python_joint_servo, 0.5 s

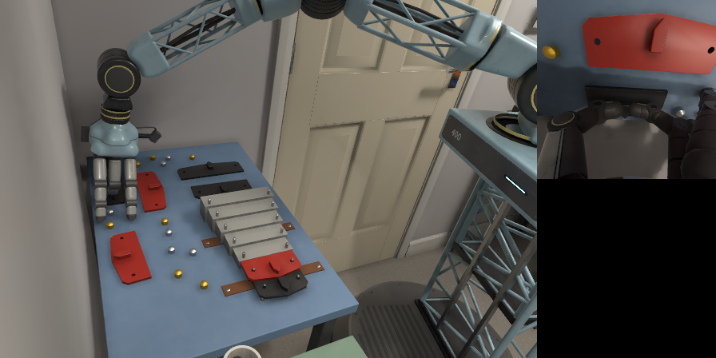R joints 28 73 41 62 -45 51 -94, 957 -119 9, 15 5 -99, -30 95 0, 8, tips 0 -18 157, 30 119 162, 0 13 159, -30 116 164. Torso joints 524. Camera 743 665 555, -17 -83 -54, -99 13 11
arm.servo_j([0.482, 1.266, 0.711, 1.074, -0.782, 0.897, -1.647])
arm.gripper.move(0.008)
arm.move_thumb(0.000, -0.018, 0.157)
arm.move_index(0.030, 0.119, 0.162)
arm.move_middle(0.000, 0.013, 0.159)
arm.move_ring(-0.030, 0.116, 0.164)
torso.move(0.524)

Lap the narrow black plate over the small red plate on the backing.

arm.servo_j([0.509, 1.181, 0.742, 1.145, -0.759, 0.928, -1.693])
arm.gripper.move(0.000)
arm.move_thumb(0.000, -0.009, 0.153)
arm.move_index(0.030, 0.104, 0.172)
arm.move_middle(0.000, -0.001, 0.151)
arm.move_ring(-0.030, 0.100, 0.174)
